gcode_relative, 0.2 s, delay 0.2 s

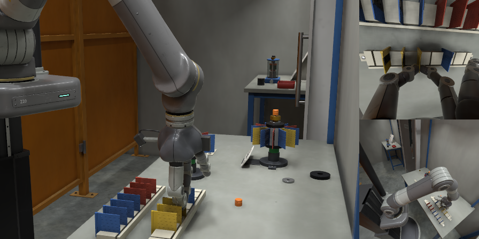R 575 88 919, -6 12 -99, -39 91 13, 0, tips 0 -11 176, 30 120 161, 0 10 178, -30 122 159. Base. Camera 1180 -692 1296, -61 77 -20, 79 62 0

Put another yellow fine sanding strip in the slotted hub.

G91 G1 X-0.3 Y0.8 Z15.3
M100 (thumb) 0.0 0.9 0.5
M100 (index) 0.0 -2.7 1.0
M100 (ring) 0.0 -4.9 4.2
